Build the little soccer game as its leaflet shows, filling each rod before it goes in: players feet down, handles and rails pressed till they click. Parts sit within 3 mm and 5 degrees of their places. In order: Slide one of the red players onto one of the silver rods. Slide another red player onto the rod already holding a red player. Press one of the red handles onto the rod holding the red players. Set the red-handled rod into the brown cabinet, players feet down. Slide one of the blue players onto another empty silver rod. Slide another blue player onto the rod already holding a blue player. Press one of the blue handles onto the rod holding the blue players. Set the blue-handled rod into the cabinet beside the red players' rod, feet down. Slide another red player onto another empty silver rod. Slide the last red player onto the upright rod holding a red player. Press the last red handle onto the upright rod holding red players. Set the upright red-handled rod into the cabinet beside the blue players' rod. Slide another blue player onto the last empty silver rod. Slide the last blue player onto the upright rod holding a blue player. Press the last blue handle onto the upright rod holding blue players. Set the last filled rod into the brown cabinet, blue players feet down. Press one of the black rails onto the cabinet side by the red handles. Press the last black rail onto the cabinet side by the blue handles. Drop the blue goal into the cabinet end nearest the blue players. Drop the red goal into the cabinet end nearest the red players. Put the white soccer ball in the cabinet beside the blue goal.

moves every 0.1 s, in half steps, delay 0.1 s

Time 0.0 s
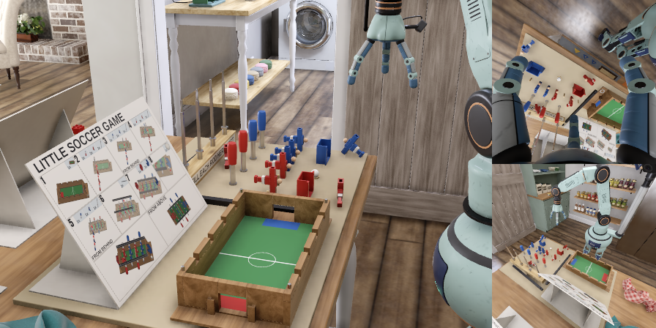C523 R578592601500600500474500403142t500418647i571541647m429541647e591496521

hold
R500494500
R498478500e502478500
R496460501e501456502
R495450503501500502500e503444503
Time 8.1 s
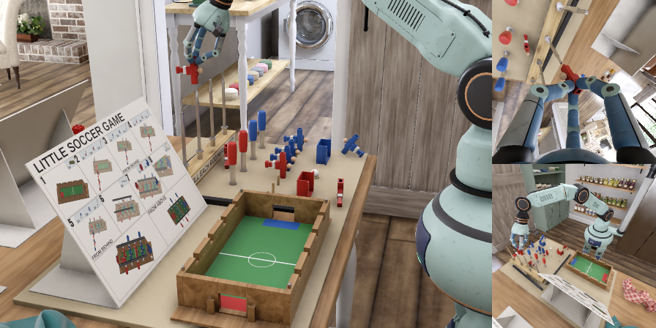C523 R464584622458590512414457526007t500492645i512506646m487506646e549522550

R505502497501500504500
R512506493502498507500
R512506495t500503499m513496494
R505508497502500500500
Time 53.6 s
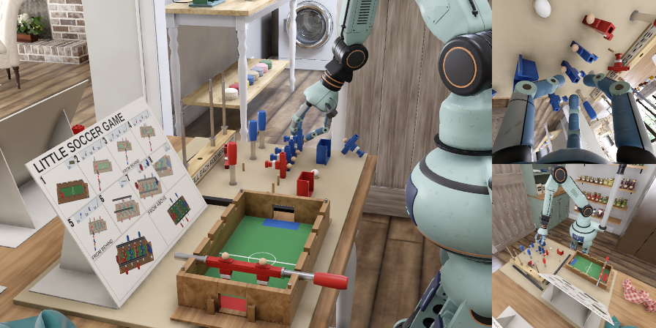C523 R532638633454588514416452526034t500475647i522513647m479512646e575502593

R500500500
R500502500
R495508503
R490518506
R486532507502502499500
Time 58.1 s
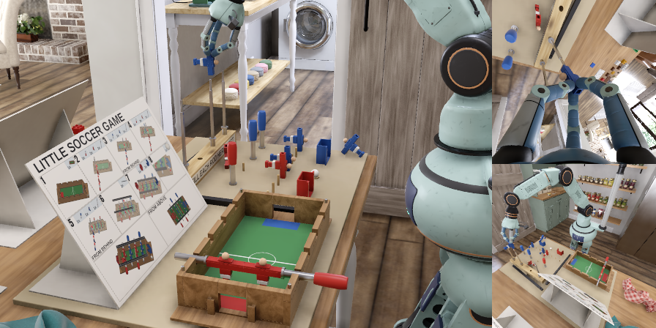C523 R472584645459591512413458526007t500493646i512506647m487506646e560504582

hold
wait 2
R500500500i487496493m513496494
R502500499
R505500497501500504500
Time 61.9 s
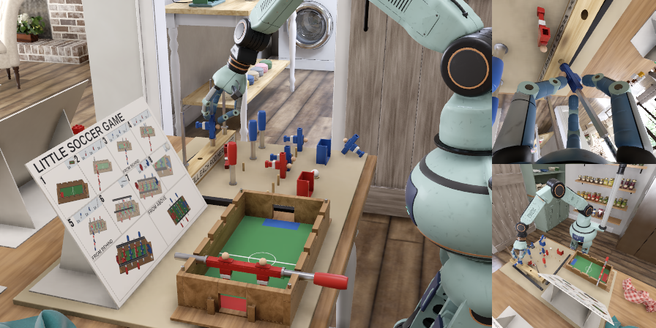C523 R472629645457589512415455526034t500477646i522512646m477513646e551520591

hold
Rt500499500m501500500
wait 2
R507496496
R520490493
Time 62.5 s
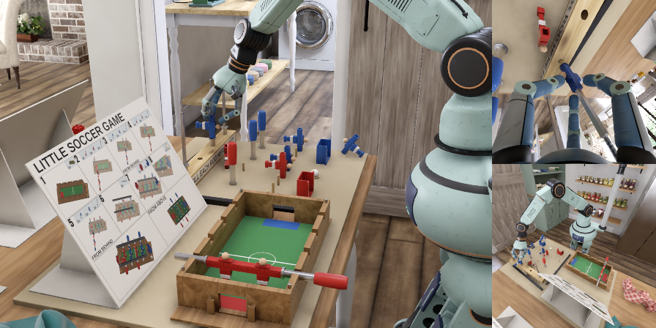C523 R472629645457589512415455526034t500475646i522512646m478513647e551520591

R542482490
R560476490500498500500
R582476494498496500500
R599482498498496500500
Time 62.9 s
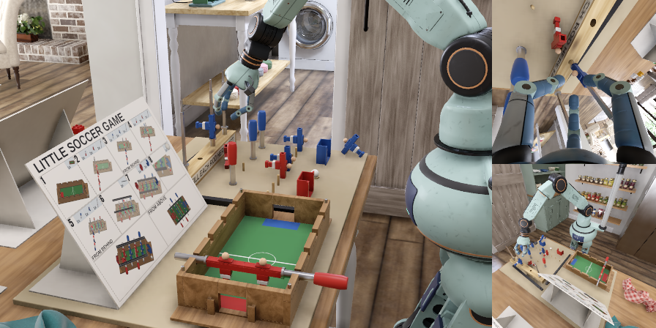C523 R483625643456589512415455525034t500475646i522512646m478513647e556513589

R608492507498496500500
R612500514
R610508522498500500500
R609516526500502502500
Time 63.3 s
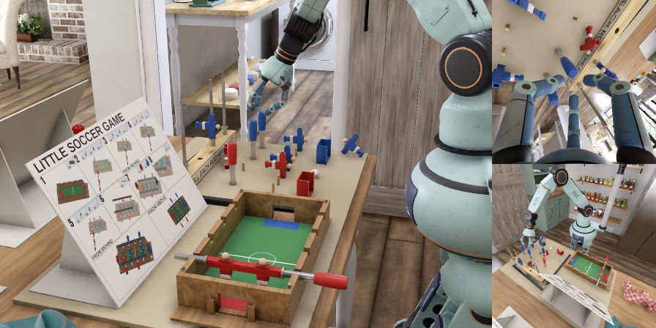C523 R506624645455589510414454524034t500475646i522512646m478513647e567504590

R608526531
R601534534502504500500
R593544534504504501500
R578548532504502501500
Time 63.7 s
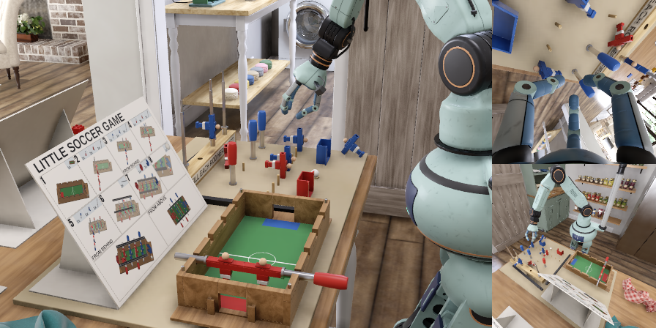C523 R531631653454588512416452525034t500475646i522512646m478513647e578505599

R556542524502502500500
R533530517
R516516508
hold
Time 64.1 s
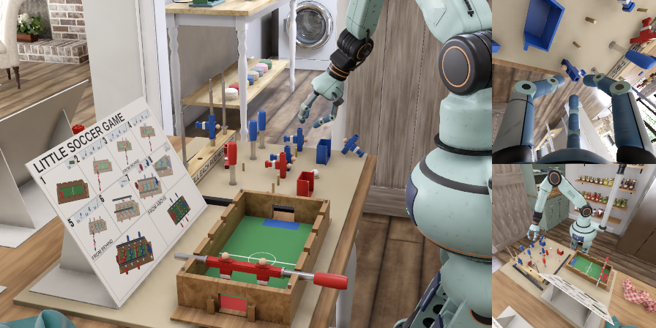C523 R539638657453587513416452526034t500475646i522512646m478513647e581509604

hold
hold
R496508501502500499500
R489518501t500505500i496498500m505497500
R483530504
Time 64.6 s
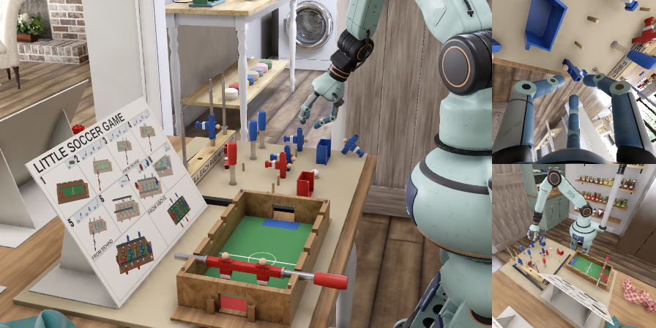C523 R539638658454588514416452525034t500475646i522512646m478513647e581509605

R478534505500500498500m505497500
R483530504t500505500i496498500m505497499
R489518503i496498500m505497500
R496508501t500504500i496498500m505497500
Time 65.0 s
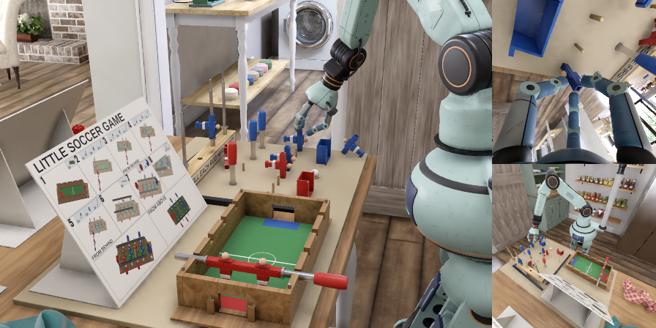C523 R535645658455588515416453525023t500481646i518510646m484509647e578514608

Rt500505500i496498500m504498500
R500500500i496498500m505497500
Rt500505500i501500500m501500499
Rt500505500i501500499m500500499
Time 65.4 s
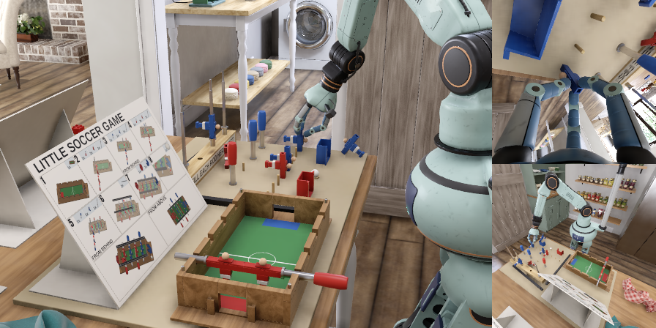C523 R535646658455588515416453525014t500486646i515508647m487507647e577515608

Rt500505500i500501499
Rt500505500
Rt500501499i498499499m503499498
Rt500504497i494496497m507496496
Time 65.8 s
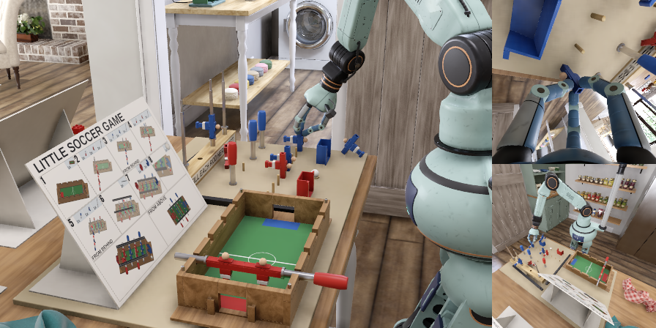C523 R535646658455588515416453525012t500491647i515509646m486507647e577515608

R498492500t500504496i492495496m509495496
R500482500t500506497i491496496
R498464500i491496496m509496496
R494446500500502502500t500506497i490496495m510496495
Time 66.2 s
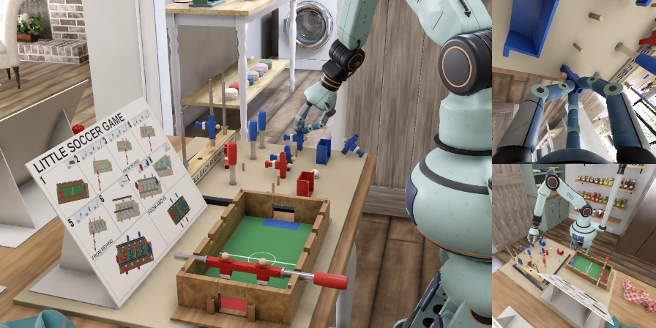C523 R535644658455588515416453525008t500493645i514507646m488505646e577514607

R482430498497502503500
R470420495495500505500i490496495
R454412493495498505500
R440408491495498505500
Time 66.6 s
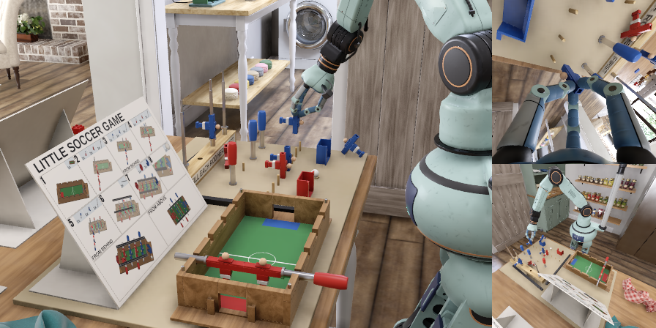C523 R530627658453587513417451527007t500494645i514507645m488505646e579503597

R433412487495498505500t500504498
R425414485495496503500i490496495
R422420482496496501500m511496495
R416422481496496499500
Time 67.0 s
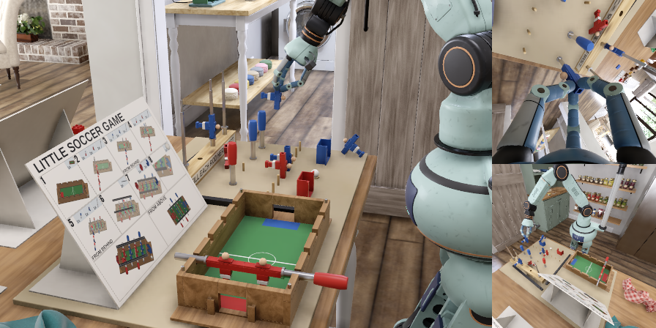C523 R517610655451586510418450527007t500493645i514507645m488505646e578499591

R412428480499496498500
R408434479499498496500
R404438480501500494500
R404446480502500492500
